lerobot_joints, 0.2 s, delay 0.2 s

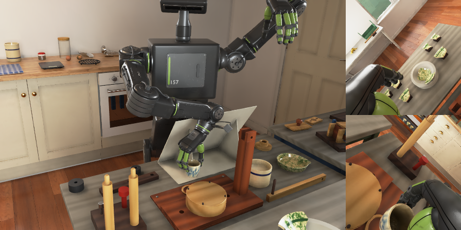R joints 79 0 -109 106 -110 113 -6, 333 -19 882, 0 -2 -100, 43 -90 2, 49, tips 20 6 124, 25 70 125, 6 69 124, -10 43 56, -22 42 51. L joints -7 134 55 106 119 -83 48, 367 219 1361, 0 0 -100, -100 0 0, 96, tips 15 12 123, 21 -106 124, 4 -106 125, -13 -107 122, -28 -104 102. Torso joints 466. Base. Camera 1284 -286 1483, -91 18 -37, 19 98 3
{"right_j1.pos": 78.9, "right_j2.pos": 0.3, "right_j3.pos": -109.1, "right_j4.pos": 106.2, "right_j5.pos": -110.3, "right_j6.pos": 112.8, "right_j7.pos": -6.0, "right_grip.pos": 51, "right_thumb_x.pos": 20.1, "right_thumb_y.pos": 5.6, "right_thumb_z.pos": 124.4, "right_index_x.pos": 25.1, "right_index_y.pos": 70.2, "right_index_z.pos": 124.7, "right_middle_x.pos": 5.8, "right_middle_y.pos": 69.3, "right_middle_z.pos": 123.7, "right_ring_x.pos": -9.9, "right_ring_y.pos": 43.1, "right_ring_z.pos": 55.5, "right_little_x.pos": -21.8, "right_little_y.pos": 42.4, "right_little_z.pos": 50.5, "left_j1.pos": -7.0, "left_j2.pos": 133.7, "left_j3.pos": 54.6, "left_j4.pos": 105.9, "left_j5.pos": 119.1, "left_j6.pos": -83.3, "left_j7.pos": 48.2, "left_grip.pos": 100, "left_thumb_x.pos": 15.0, "left_thumb_y.pos": 12.0, "left_thumb_z.pos": 123.1, "left_index_x.pos": 21.1, "left_index_y.pos": -105.6, "left_index_z.pos": 124.2, "left_middle_x.pos": 4.0, "left_middle_y.pos": -106.2, "left_middle_z.pos": 125.3, "left_ring_x.pos": -12.6, "left_ring_y.pos": -106.9, "left_ring_z.pos": 121.5, "left_little_x.pos": -28.2, "left_little_y.pos": -104.4, "left_little_z.pos": 102.2, "t1.pos": 465.9, "forward.pos": 0.0, "left.pos": 0.0, "turn_left.pos": 0.0}

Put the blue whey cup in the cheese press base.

{"right_j1.pos": 70.4, "right_j2.pos": -1.4, "right_j3.pos": -108.2, "right_j4.pos": 98.0, "right_j5.pos": -114.5, "right_j6.pos": 113.4, "right_j7.pos": -3.2, "right_grip.pos": 35, "right_thumb_x.pos": 20.0, "right_thumb_y.pos": 29.7, "right_thumb_z.pos": 122.3, "right_index_x.pos": 23.1, "right_index_y.pos": 61.8, "right_index_z.pos": 122.8, "right_middle_x.pos": 5.1, "right_middle_y.pos": 57.7, "right_middle_z.pos": 119.5, "right_ring_x.pos": -10.3, "right_ring_y.pos": 42.6, "right_ring_z.pos": 55.7, "right_little_x.pos": -21.4, "right_little_y.pos": 42.4, "right_little_z.pos": 50.4, "left_j1.pos": -7.0, "left_j2.pos": 133.8, "left_j3.pos": 54.7, "left_j4.pos": 105.8, "left_j5.pos": 119.2, "left_j6.pos": -83.4, "left_j7.pos": 48.2, "left_grip.pos": 100, "left_thumb_x.pos": 15.0, "left_thumb_y.pos": 12.0, "left_thumb_z.pos": 123.1, "left_index_x.pos": 21.1, "left_index_y.pos": -105.6, "left_index_z.pos": 124.2, "left_middle_x.pos": 4.0, "left_middle_y.pos": -106.2, "left_middle_z.pos": 125.3, "left_ring_x.pos": -12.6, "left_ring_y.pos": -106.9, "left_ring_z.pos": 121.5, "left_little_x.pos": -28.2, "left_little_y.pos": -104.4, "left_little_z.pos": 102.2, "t1.pos": 465.3, "forward.pos": 0.0, "left.pos": 0.0, "turn_left.pos": 0.0}
